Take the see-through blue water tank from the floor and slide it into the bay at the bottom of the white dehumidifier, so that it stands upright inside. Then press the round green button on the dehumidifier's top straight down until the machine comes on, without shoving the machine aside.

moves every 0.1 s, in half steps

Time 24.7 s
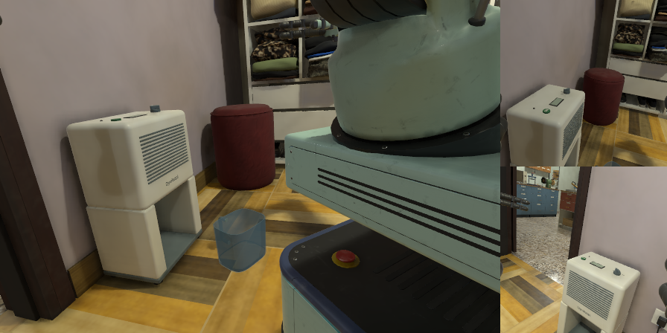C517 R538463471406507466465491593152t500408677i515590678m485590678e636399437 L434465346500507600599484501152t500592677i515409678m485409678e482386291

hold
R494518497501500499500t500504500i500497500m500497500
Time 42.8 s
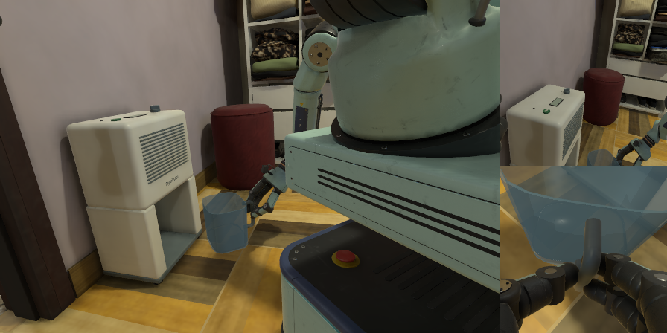C517 R492607458433572482465491593002t500485676i515507677m485511677e546481427 L434465346500507600599484501152t500592677i515409678m485409678e482387291

R451492439498536504500
R460496439500536503500
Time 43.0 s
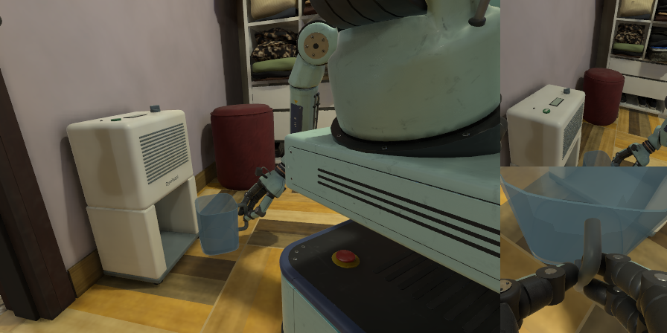C517 R487606451431571491478491597002t500485676i515507677m485511677e542478421 L434465346500507600599484501152t500592677i515409678m485409678e482387291

R471498442500536503500e460482431
R478500447500536503500
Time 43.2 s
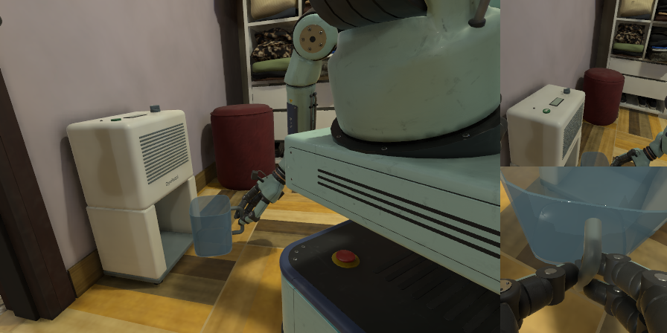C517 R484606446430571500491491599002t500485676i515507677m485511677e538475414 L434465346500507600599484501152t500592677i515409678m485409678e482387291

R483498453499538501500
R485498457500538503500i500487494
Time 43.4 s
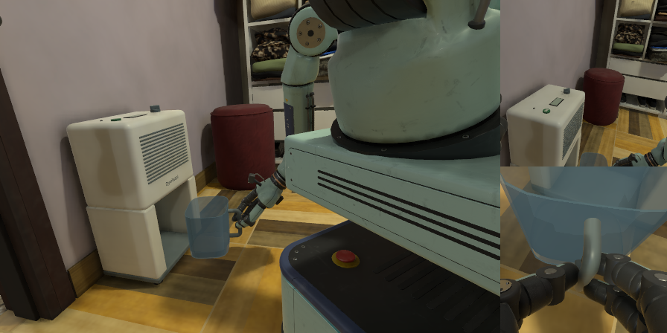C517 R483606441431572509504491600002t500485676i515507677m485511677e534474406 L434465346500507600599484501152t500592677i515409678m485409678e482387291

R487498460500536503500
R487498463501532501500
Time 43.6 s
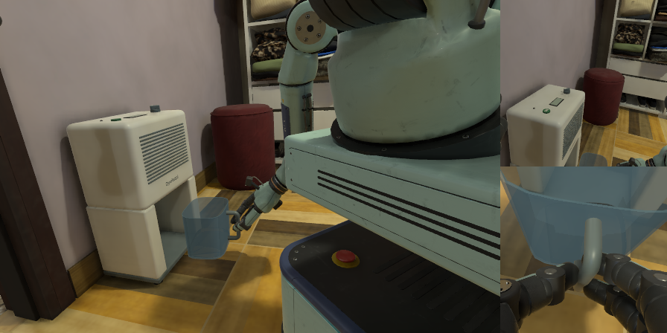C517 R482607437432572518517492598002t500485676i515508678m485511677e532473399 L434465346500507600599484501152t500592677i515409678m485409678e482387291

R488496473501528501500
R491498481500520503500
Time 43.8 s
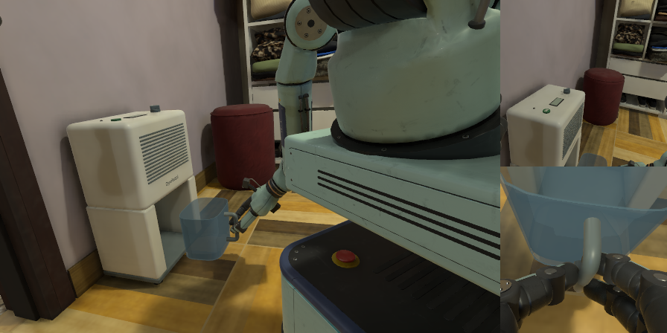C517 R480606435435572524526491596002t500485676i515507678m485511677e530472392 L434465346500507600599484501152t500592677i515409678m485409678e482387291

R496498490500512503500
hold
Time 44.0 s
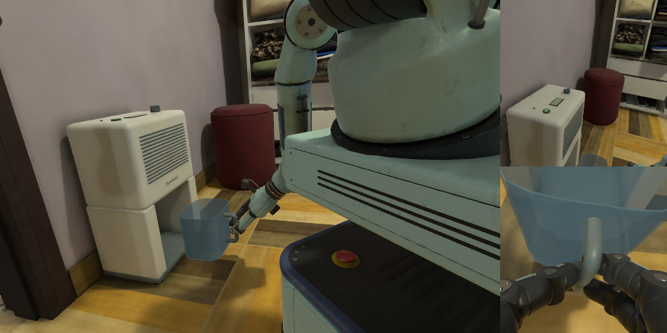C517 R480607434435572526529492595002t500485676i515508678m485511677e529472390 L434465346500507600599484501152t500592677i515409678m485409678e482387291

R499496499503500503500
hold
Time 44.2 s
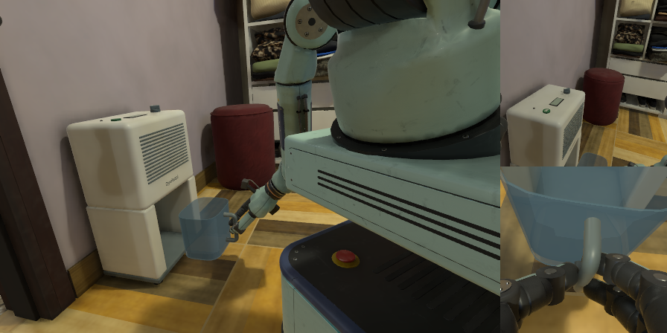C517 R480606434435571526529491595002t500485676i515507678m485511677e529472389 L434465346500507600599484501152t500592677i515409678m485409678e482387291

R500498500501500504500
Rt500518492i500486492
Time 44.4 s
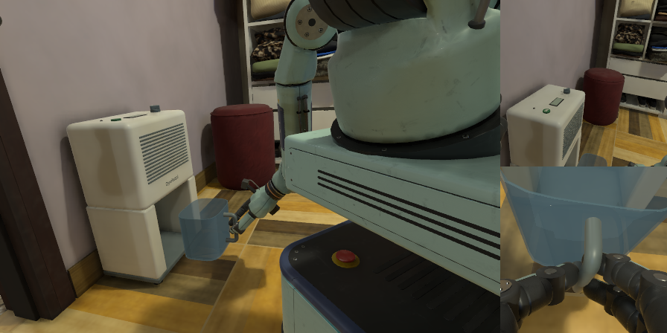C517 R480606434435571526529491595002t500485676i515507678m485511677e529472389 L434465346500507600599484501152t500592677i515409678m485409678e482387291

hold
R489500502503500503500
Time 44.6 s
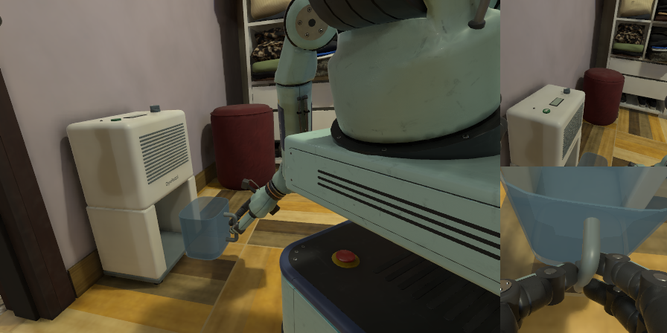C517 R480606434435571526529491595002t500485676i515507678m485511677e529472389 L434465346500507600599484501152t500592677i515409678m485409678e482387291

R469504507506504503500
R451506512507506502500e492530447
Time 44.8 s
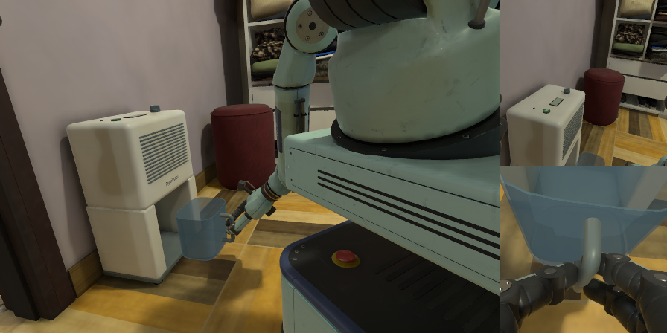C517 R476607435435570529530489595002t500485676i515507678m485511677e529474388 L434465346500507600599484501152t500592677i515409678m485409678e482387291

R436506516e492542442
R423506520e497544462
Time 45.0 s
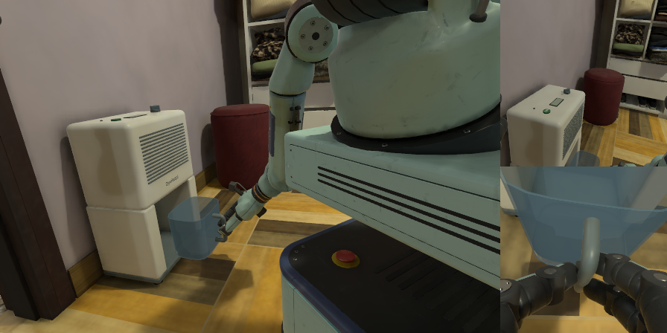C517 R469608437436570530531488594002t500484676i515507678m485511677e528478382 L434465346500507600599484501152t500592677i515409678m485409678e481386291

R418510524e503540492
R420506525e505540512
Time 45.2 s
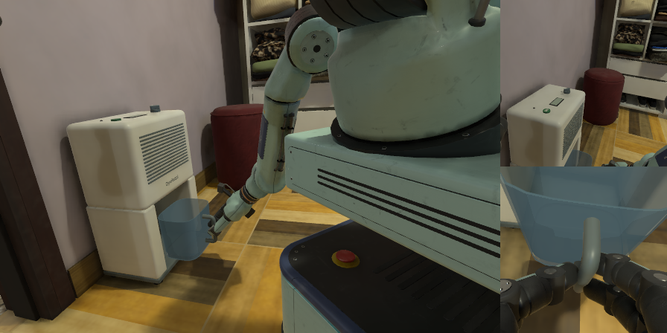C517 R460610440436570530531488594002t500484676i515507678m485511677e528482381 L434465346500507600599484501152t500592677i515409678m485409678e482387291

R421506524e508542523
R426508523
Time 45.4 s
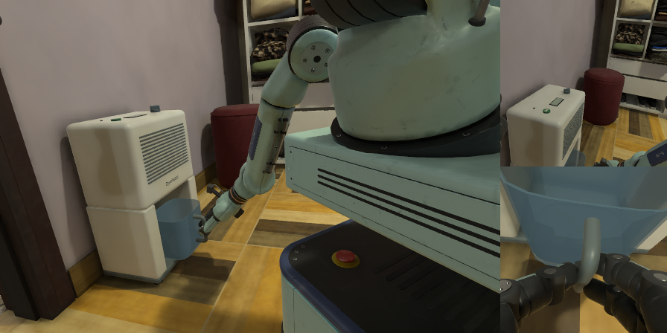C517 R452611442436570530531488594002t500484676i515507678m485511677e529486384 L434465346500507600599484501152t500592677i515409678m485409678e482386291

R431506520
R440506518
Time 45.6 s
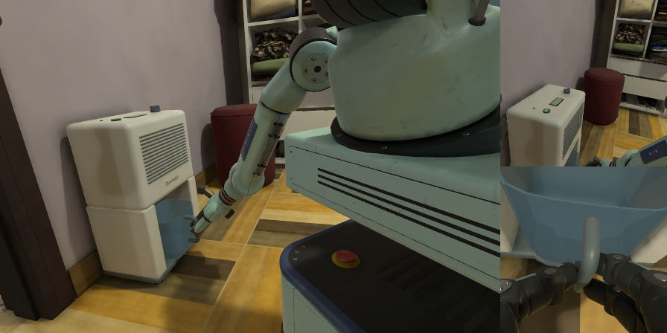C517 R445612444436570530531488594002t500484676i515507678m485511677e531491388 L434465346500507600599484501152t500592677i515409678m485409678e482386291

R447506516
R454506515
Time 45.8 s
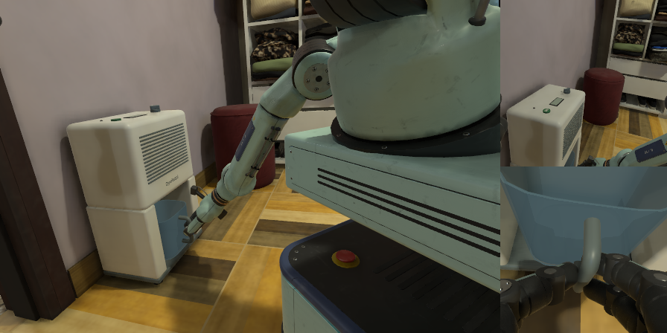C517 R440613446436570530531488594002t500484676i515507678m485511677e532495391 L434465346500507600599484501152t500592677i515409678m485409678e482386291

R461506511e518548519
R467506509e518548516
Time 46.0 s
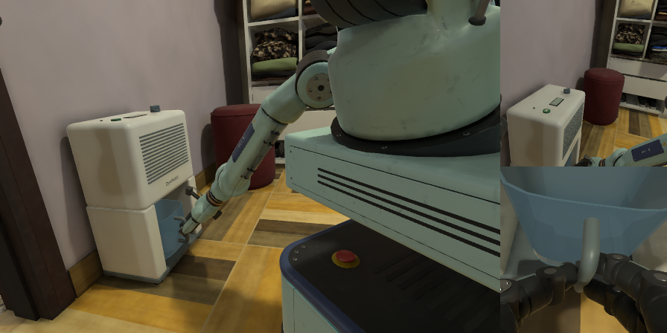C517 R436613447436570530531488594002t500484676i515507678m485511677e534500394 L434465346500507600599484501152t500592677i515409678m485409678e482386291

R477506505e516542515
R484504506e515530516
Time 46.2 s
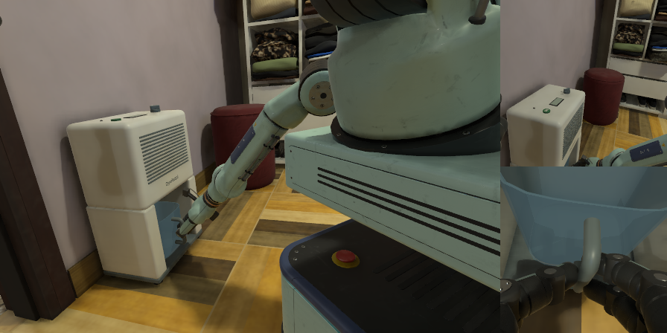C517 R434614447436571530531488594002t500484676i515507678m485511677e537505396 L434465346500507600599484501152t500592677i515409678m485409678e482386291

R491500505e508518509
Re501508501
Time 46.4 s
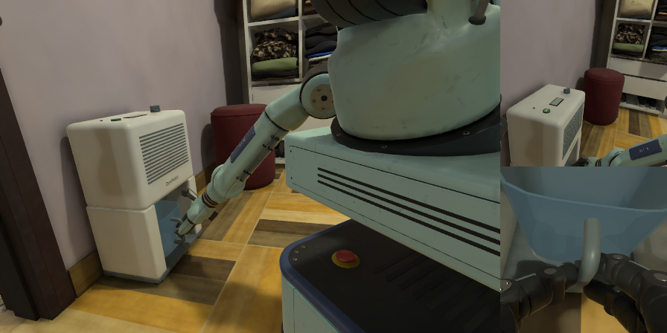C517 R433614448436570530531488594002t500484676i515507678m485511677e538506398 L434465346500507600599484501152t500592677i515409678m485409678e481386291

hold
hold
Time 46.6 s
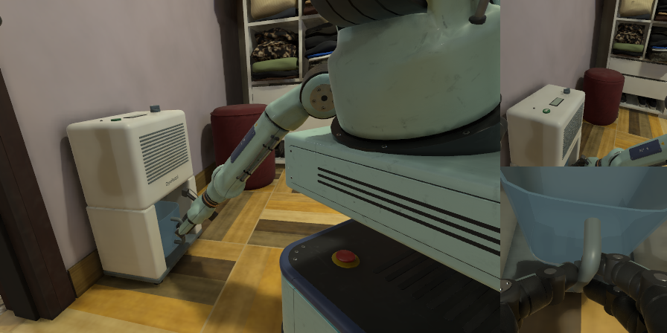C517 R433615448436570530531488594002t500484676i515507678m485511677e538507398 L434465346500507600599484501152t500592677i515409678m485409678e481386291

hold
hold
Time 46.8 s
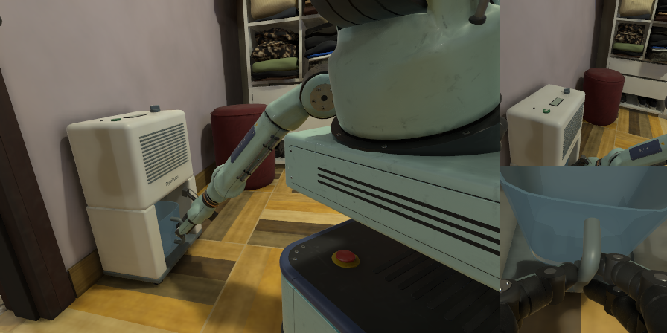C517 R433614448436570530531488594002t500484676i515507678m485511677e538506398 L434465346500507600599484501152t500592677i515409678m485409678e481386291

R499500501500500500500t500514494i500489494m500488495
Rt500505498i500496498m500496499
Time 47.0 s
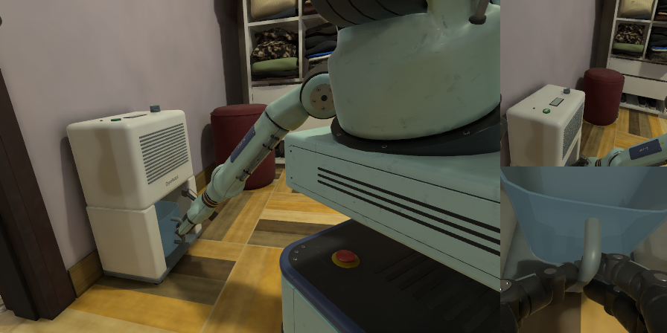C517 R433615448436571530531488594002t500484676i515507678m485511677e538507398 L434465346500507600599484501152t500592677i515409678m485409678e481386291

R499498501501500501500t500499500i500501500m500501500
hold
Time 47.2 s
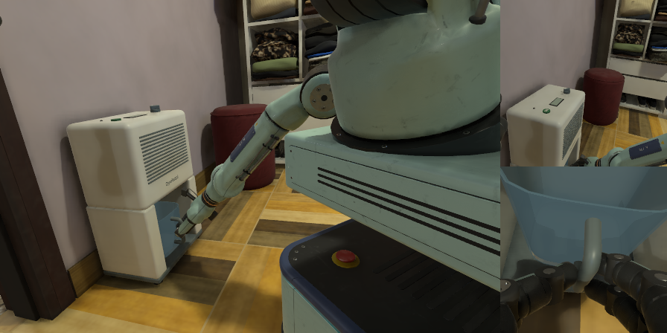C517 R433614448436571530531488594005t500483676i515509678m485512677e538507399 L434465346500507600599484501152t500592677i515409678m485409678e481386291

R499500499t500499500
Ri500500499m500501500
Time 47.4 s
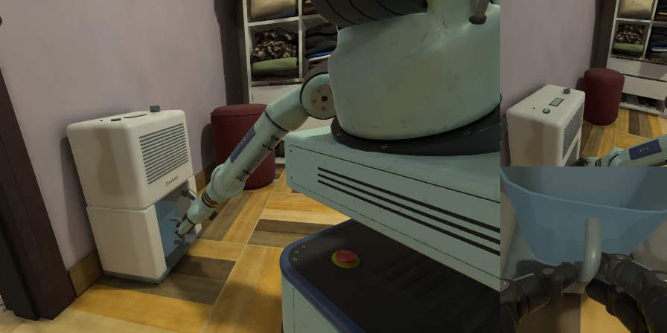C517 R433614448436570530531488594006t500482676i515509678m485513677e538507398 L434465346500507600599484501152t500592677i515409678m485409678e481386291

Rt500497500i500502499m500502500
Rt500493500i500509499m500508500
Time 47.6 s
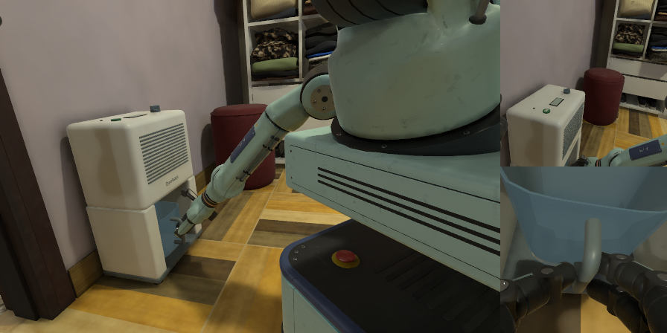C517 R433614448436570531531488594009t500481676i515511678m485514678e538507398 L434465346500507600599484501152t500592677i515409678m485409678e481386291

Rt500488500i500516499m500513500
Ri500518499m500513500
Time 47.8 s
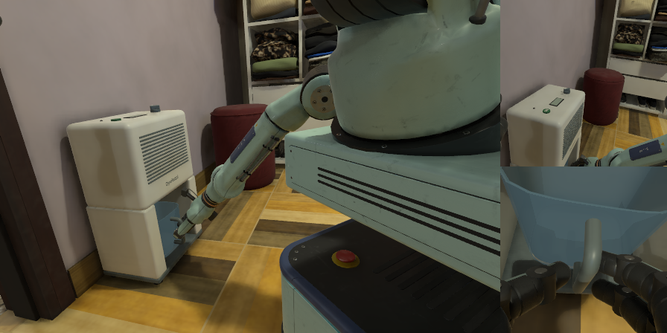C517 R433614448436570531531488594025t500474676i515520677m485522677e538507398 L434465346500507600599484501152t500592677i515409678m485409678e481386291

Rt500495500i500511500m500507500
Rt500500501i500504501
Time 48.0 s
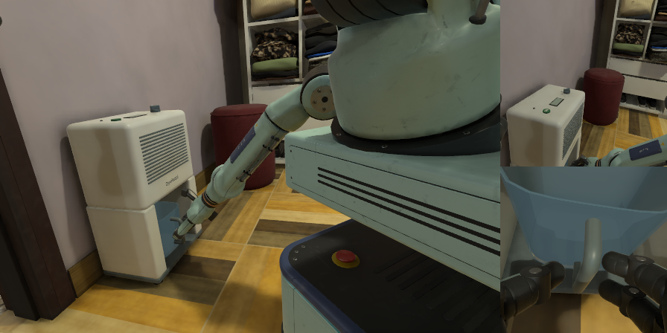C517 R433614448436570531531488594034t500471676i515527677m485526678e538507398 L434465346500507600599484501152t500592677i515409678m485409678e481386291

R504500499t500502500
R516496494i500499501m500500501e483470475
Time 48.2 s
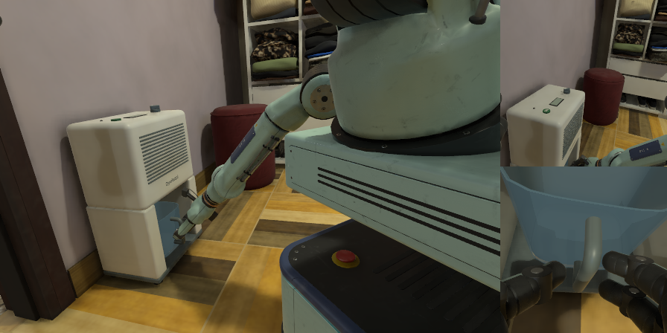C517 R433614448435570531532488594033t500472677i515527678m485526678e538507398 L434465346500507600599484501152t500592677i515409678m485409678e481386291

R530488491e469452458
R537482490e469444452
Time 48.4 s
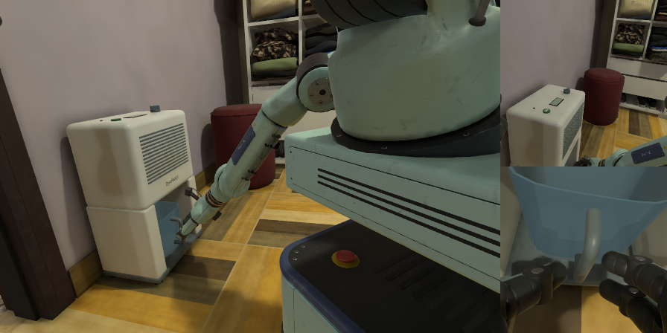C517 R437613446435570530531488594032t500472676i515527678m485527678e535502393 L434465346500507600599484501152t500592677i515409678m485409678e482387291

R537468487e472436452
R535450479497502500500
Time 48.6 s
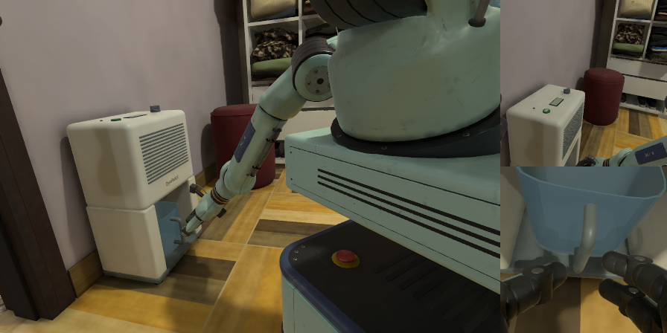C517 R441609445435570530531488594032t500472676i515527678m485526678e532495388 L434465346500507600599484501152t500592677i515409678m485409678e482387291

R531432474
R517416471497504500500
